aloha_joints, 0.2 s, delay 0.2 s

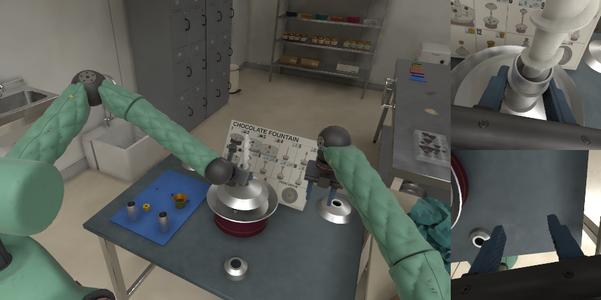R joints 101 67 -84 107 -82 104 -145, 708 -445 272, 1 0 -100, 9 -100 0, 54. L joints 116 12 -112 111 50 -72 -74, 770 -166 219, 81 -9 -57, -12 -99 0, 42. Torso joints 478. Base. Camera -51 -490 885, 76 37 -54, 46 -89 3
[2.020, 0.212, -1.956, 1.945, 0.869, -1.260, -1.289, 0.38, 1.771, 1.177, -1.472, 1.864, -1.424, 1.809, -2.525, 0.49, 0.478, 0.000, 0.000, 0.000]

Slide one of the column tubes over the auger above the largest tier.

[2.016, 0.210, -1.957, 1.942, 0.866, -1.259, -1.288, 0.29, 1.771, 1.176, -1.472, 1.863, -1.424, 1.809, -2.526, 0.49, 0.478, 0.000, 0.000, 0.000]
